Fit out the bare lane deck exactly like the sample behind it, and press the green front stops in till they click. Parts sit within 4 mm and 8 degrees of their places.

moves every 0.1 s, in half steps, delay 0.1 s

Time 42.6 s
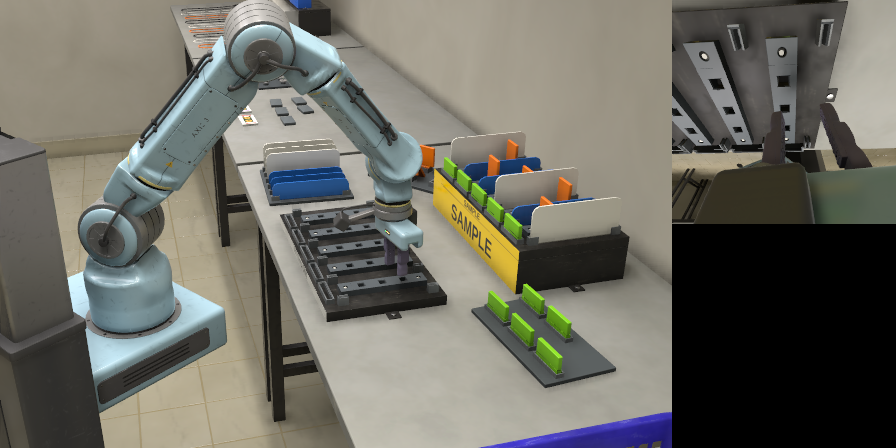C526 R529679575500600500555500417024e474574547

R582496447500420500500
R584500445500418500500
R582502447500420500500
R577500451500422500500
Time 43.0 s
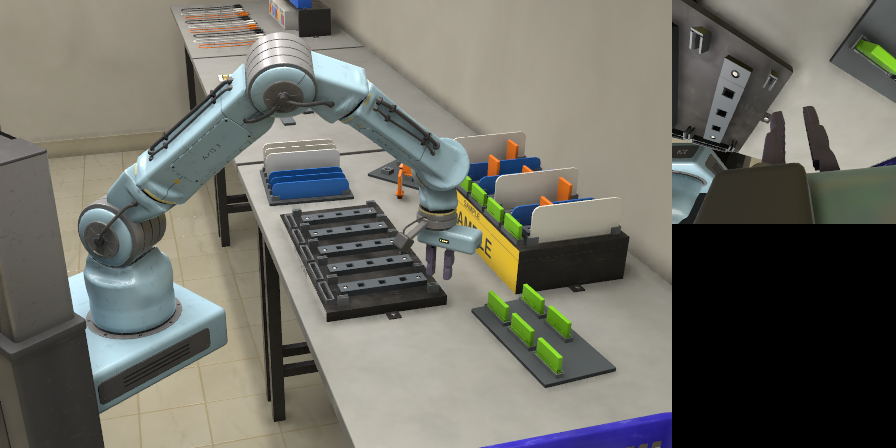C526 R544678565499600500590501456020e480582539

R577500451500424500500
R577502451502424500500e536562466
R569502456502430498500
R561500460500440498500
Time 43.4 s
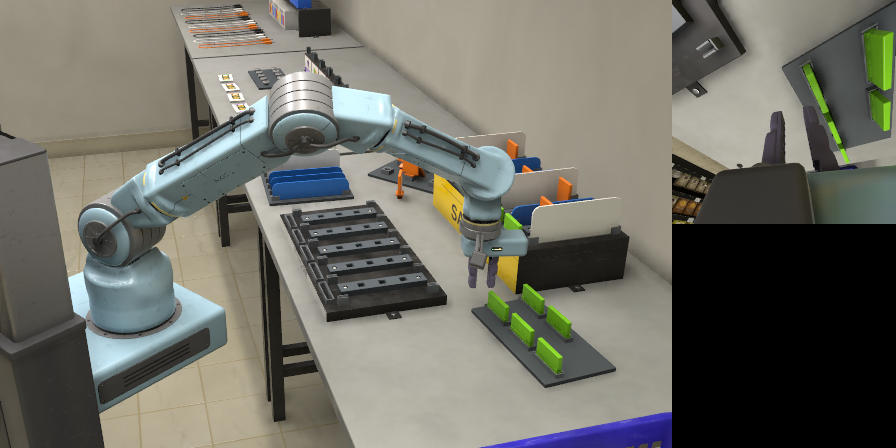C526 R563678553499600501598501517020e490598531

R536498478500464500500
R513500493500486500500
hold
hold
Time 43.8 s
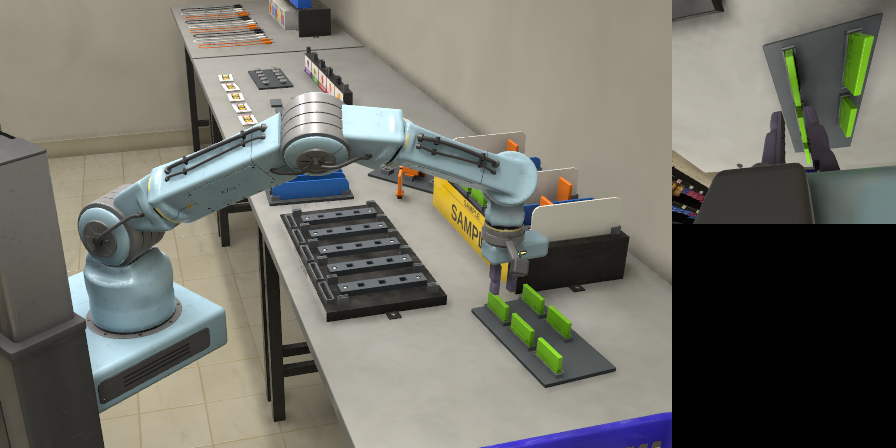C526 R567678550499600500594500533020e493602531

R505518520500498500500
R505534538
R506540530500498498500
R501532508
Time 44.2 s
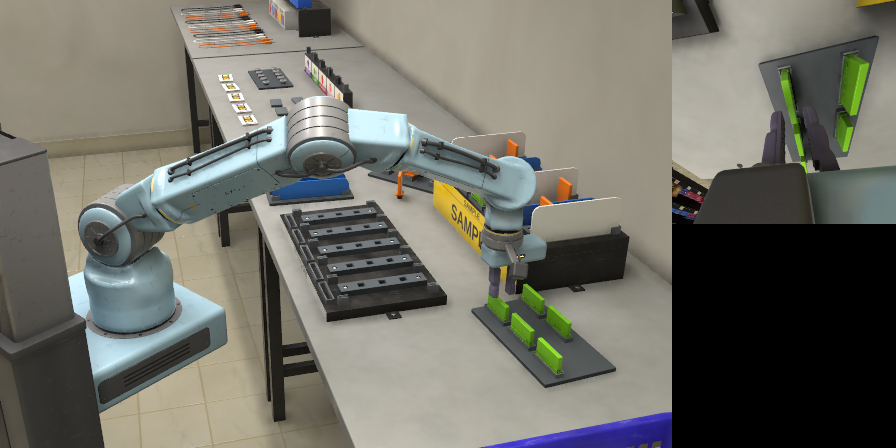C526 R568684556500600500594500534020e495604533

R502530500500500500500
R504526502
R502514502
R500504500
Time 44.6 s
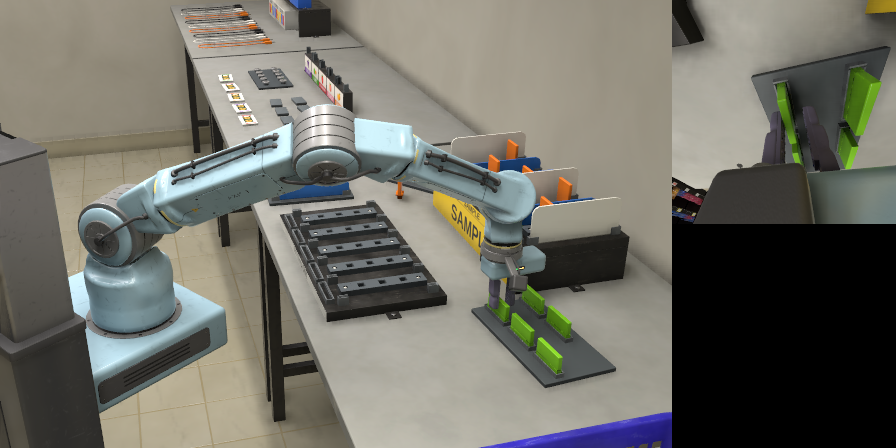C526 R569689556500600500594500534020e497607533

hold
R500500500500500500480
hold
hold
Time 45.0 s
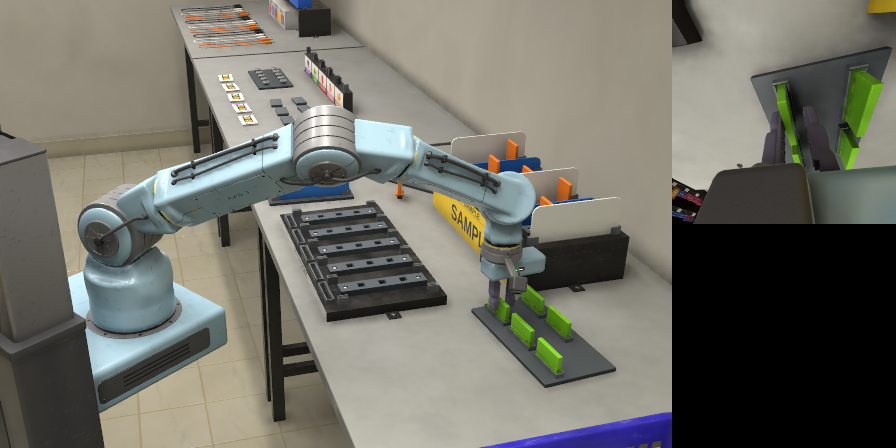C526 R569689556500600500594500534020e497607533

hold
hold
hold
hold
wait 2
